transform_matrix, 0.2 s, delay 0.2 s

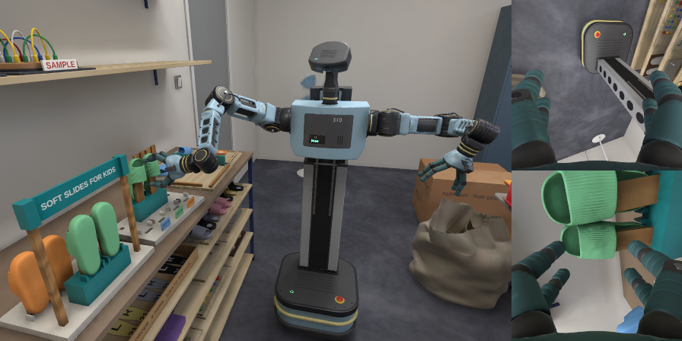R 500 -593 201, -4 -96 -26, 18 25 -95, 67, tips 19 -42 131, 19 42 131, -19 42 131, -19 -42 131. L 242 413 137, -14 -37 -92, 6 -93 36, 112, tips 19 66 131, 19 -66 131, -19 -66 131, -19 66 131. Base. Camera 1381 15 594, -90 -23 -37, -24 97 -2
right matrix: -0.983 0.178 -0.038 0.500 0.083 0.253 -0.964 -0.593 -0.162 -0.951 -0.263 0.201; gripper: 0.067; thumb: 0.019 -0.042 0.131; index: 0.019 0.042 0.131; middle: -0.019 0.042 0.131; ring: -0.019 -0.042 0.131
left matrix: 0.989 0.065 -0.135 0.242 0.011 -0.930 -0.367 0.413 -0.149 0.361 -0.921 0.137; gripper: 0.112; thumb: 0.019 0.066 0.131; index: 0.019 -0.066 0.131; middle: -0.019 -0.066 0.131; ring: -0.019 0.066 0.131
base: 0.000 0.000 0.000

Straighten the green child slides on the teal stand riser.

right matrix: -0.980 0.193 -0.043 0.497 0.094 0.265 -0.960 -0.609 -0.174 -0.945 -0.278 0.196; gripper: 0.068
left matrix: 0.989 0.064 -0.134 0.242 0.011 -0.930 -0.367 0.413 -0.148 0.361 -0.921 0.138
